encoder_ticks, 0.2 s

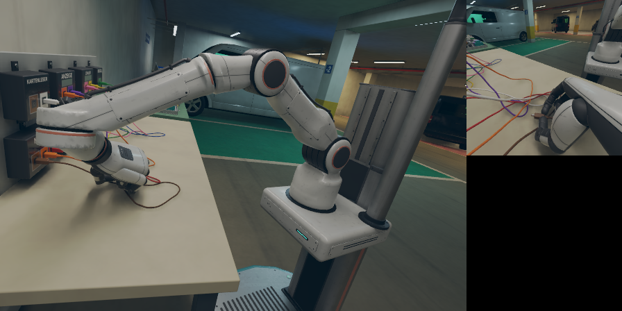R joints 1 52 67 -75 120 147, 645 -193 863, 11 -56 -82, -98 -19 -1, 0, tips 25 50 154, 28 77 157, 9 64 89, -15 61 80, -31 60 72. Torso joints 447. Base. Camera 709 496 1210, -50 -80 -31, -86 47 18
2057,2634,2805,1191,3411,3716,0,25,50,154,28,77,157,9,64,89,-15,61,80,-31,60,72,447,0,0,2048

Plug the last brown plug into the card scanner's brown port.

2056,2618,2800,1172,3439,3688,0,25,59,151,28,67,152,9,65,88,-15,62,79,-31,60,72,448,0,0,2048
